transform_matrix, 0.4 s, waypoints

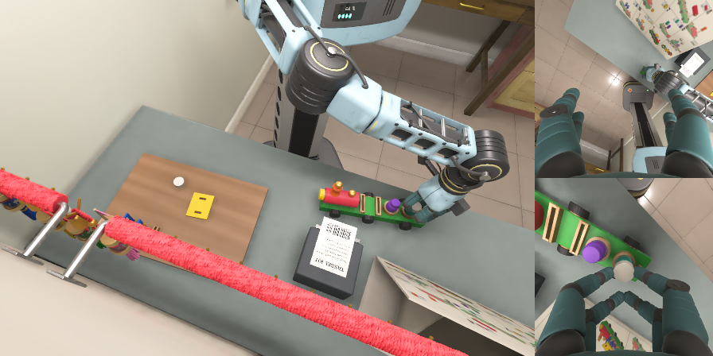R 514 58 850, 2 1 -100, -11 99 0, 21, tips 18 -18 131, 19 19 131, -19 6 127, -19 -6 127. L 539 207 1261, 0 0 -100, 0 -100 0, 112, tips 19 66 131, 19 -66 131, -19 -66 131, -19 66 131. Base. Camera 694 -369 1463, -49 14 -86, 23 97 3
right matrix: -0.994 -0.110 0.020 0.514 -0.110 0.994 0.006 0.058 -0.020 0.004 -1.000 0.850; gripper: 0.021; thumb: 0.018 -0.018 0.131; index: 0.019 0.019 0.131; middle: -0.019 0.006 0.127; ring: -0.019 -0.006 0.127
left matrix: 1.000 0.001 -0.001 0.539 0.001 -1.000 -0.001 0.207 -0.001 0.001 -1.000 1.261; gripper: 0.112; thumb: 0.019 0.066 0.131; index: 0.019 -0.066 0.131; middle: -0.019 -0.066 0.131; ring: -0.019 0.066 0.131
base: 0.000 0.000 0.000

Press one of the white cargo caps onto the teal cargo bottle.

right matrix: -0.994 -0.109 0.019 0.514 -0.109 0.994 0.000 0.058 -0.019 -0.002 -1.000 0.852; gripper: 0.031; thumb: 0.018 -0.025 0.131; index: 0.019 0.026 0.131; middle: -0.019 0.015 0.128; ring: -0.019 -0.015 0.128
left matrix: 1.000 0.001 -0.001 0.539 0.001 -1.000 0.000 0.207 -0.001 0.000 -1.000 1.261
